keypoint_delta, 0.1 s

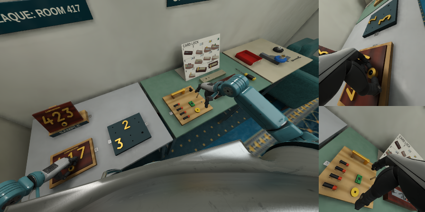R 248 487 393, 0 100 0, -25 0 97, 96, tips 15 -12 123, 21 106 124, 4 106 125. L -460 655 48, 1 100 0, -34 0 -94, 15, tips 16 -25 107, 18 -65 108, 6 -44 75. Base. Camera 676, 0 82 57, 100 0 0

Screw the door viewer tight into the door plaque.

R500500500 L500500501502500504495500497t501496498i500503497m500500498 B500500500
